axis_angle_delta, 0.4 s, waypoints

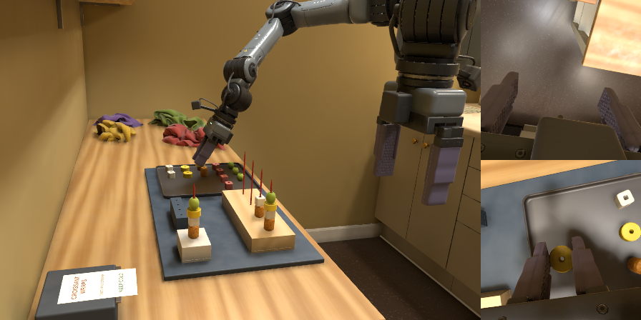R 533 -337 107, 50 0 -86, -1 -100 0, 27. L 390 372 293, 0 0 -100, 0 -100 0, 94. Base. Camera 746 806 471, -27 -92 -30, -96 27 4

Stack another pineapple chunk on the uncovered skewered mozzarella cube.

right position: -3.0 6.5 6.3; rotation: 0.08 1.00 -0.04 0.2; gripper: 2.6
left position: 0.0 0.0 0.0
base: 0.0 0.0 0.0
